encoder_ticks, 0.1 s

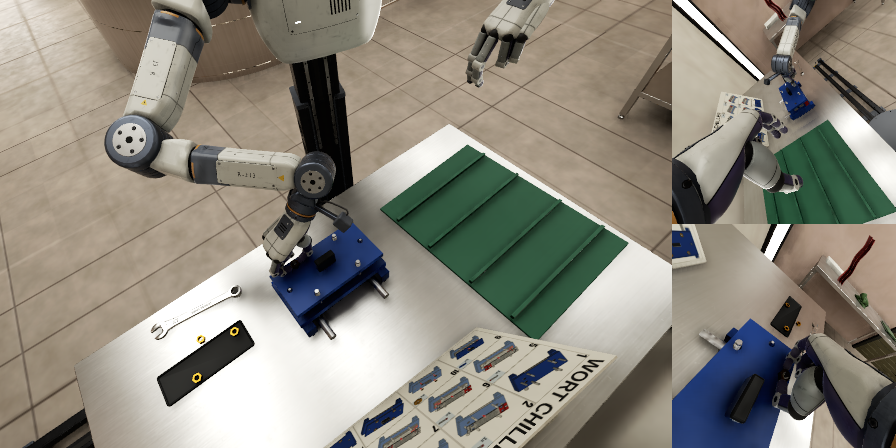R joints 58 36 -84 102 35 -109 133, 507 -216 84, 1 0 -100, 36 -93 0, 8, tips 17 30 107, 18 62 108, 7 44 63, -10 42 57, -22 42 51. L joints 106 83 -95 129 114 -64 -25, 388 244 347, 0 0 -100, -37 93 0, 70, tips 15 -5 125, 24 -89 125, 6 -89 125, -10 -40 66, -22 -40 59. Torso joints 840. Base. Camera 898 -171 745, -57 9 -82, 29 95 -10
2705,2457,1090,3214,2446,810,3564,8,17,30,107,18,62,108,7,44,63,-10,42,57,-22,42,51,3259,2993,970,3511,3340,1325,1766,70,15,-5,125,24,-89,125,6,-89,125,-10,-40,66,-22,-40,59,840,0,0,2048

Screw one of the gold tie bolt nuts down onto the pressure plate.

2740,2561,1012,3319,2359,1020,3310,15,17,25,107,17,67,108,7,43,69,-10,39,60,-22,40,55,3259,2993,970,3512,3339,1325,1766,70,15,-5,125,24,-90,125,6,-90,125,-10,-40,66,-22,-40,59,840,0,0,2048
